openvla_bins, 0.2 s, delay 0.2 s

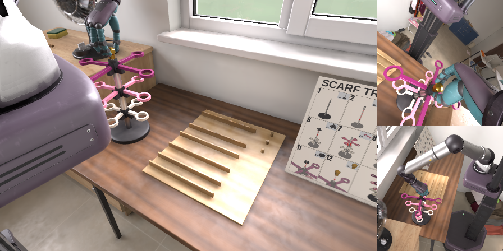R -242 -234 706, 3 79 61, -50 54 -68, 25, tips 15 24 124, 24 61 126, 6 65 126, -10 40 66, -21 39 59. Base. Camera 563, -3 -79 -61

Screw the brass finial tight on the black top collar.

128 128 128 128 128 128 17 127 126 129 128 128 128 128 129 128 128 128 127 129 128 127 128 128 128
